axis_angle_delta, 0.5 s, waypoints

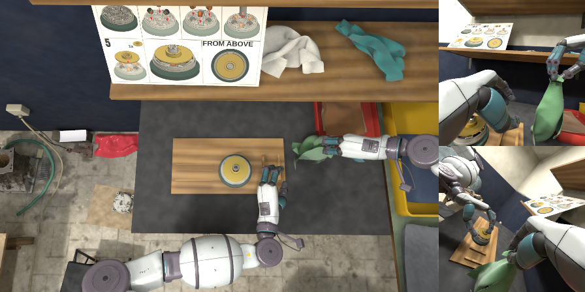R 758 85 268, 16 34 -93, -1 94 34, 0, tips 21 51 152, 30 69 154, 6 67 154. L 658 208 174, 73 -32 -60, -66 -57 -50, 38, tips 21 -29 153, 30 -87 155, 6 -87 155. Base. Camera 458 383 1209, 25 5 -97, 19 -98 0

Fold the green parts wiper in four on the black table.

right position: -1.1 -2.4 5.9; rotation: 0.57 0.81 -0.11 6.9; thumb: 0.1 0.5 -0.2; index: 0.0 -0.6 -0.2; middle: 0.0 -0.2 -0.1
left position: -2.2 -1.6 -0.4; rotation: -0.90 -0.44 0.06 6.2; gripper: 3.8; thumb: 0.0 -0.1 0.0; index: 0.0 0.0 0.0; middle: 0.0 0.0 0.0
base: 0.0 0.0 0.0
